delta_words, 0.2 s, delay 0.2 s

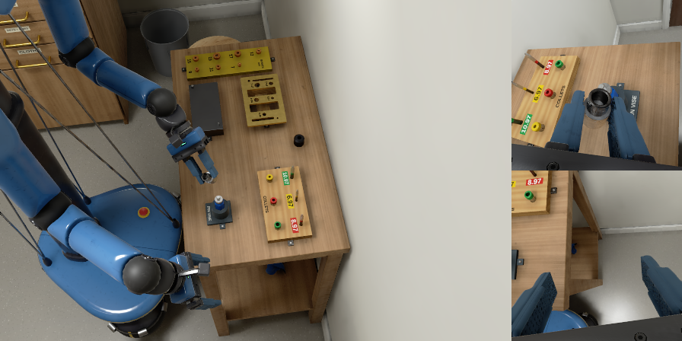R -135 1234 413, 51 84 20, 28 6 -96, 94. L -152 1254 711, 49 63 -61, -86 47 -20, 29. Base. Camera 1398, -2 87 50, 100 2 0

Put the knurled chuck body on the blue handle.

R right 0 L right 22 up 16 near 35 tipnear 24 ccw 16 tipleft 18 close 29 B500500500
